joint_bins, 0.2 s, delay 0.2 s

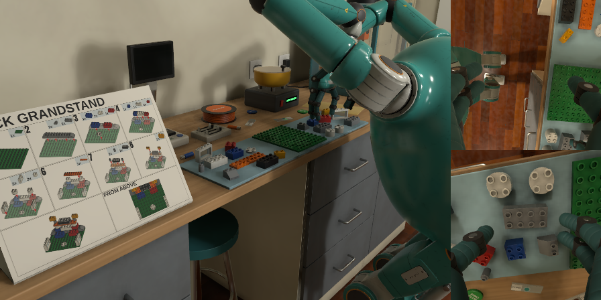R joints 138 64 -105 124 106 -67 -3, 413 -118 72, 0 0 -100, 11 99 0, 74, tips 0 -46 146, 12 45 146, -12 45 146. L joints 149 50 -83 132 -52 93 111, 272 93 188, 0 31 -95, 100 4 2, 96, tips 0 57 146, 12 -56 147, -12 -56 147. Torso joints 375. Base. Camera -320 1129 494, 65 -67 -37, -72 -70 0

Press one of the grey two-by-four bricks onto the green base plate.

122 125 125 129 119 132 132 149 128 128 128 128 128 128 128 128 128 128 128 128 128 128 128 128 163 128 125 128 128 131 128 128 131 128 128 128 128 128
